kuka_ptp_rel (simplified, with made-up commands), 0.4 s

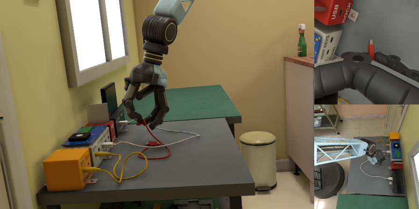R joints 43 69 39 90 -80 29 -145, 835 -222 885, 32 -5 -95, -95 -10 -31, 2, tips 0 -4 166, 30 -54 61, 0 21 176, -30 36 179. Torso joints 684. Camera 1006 782 1126, -22 -96 -20, -97 24 -10

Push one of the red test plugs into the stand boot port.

PTP_REL {A1 4.85, A2 1.51, A3 0.12, A4 3.01, A5 -12.35, A6 -16.51, A7 2.98}
GRIP(0.0)
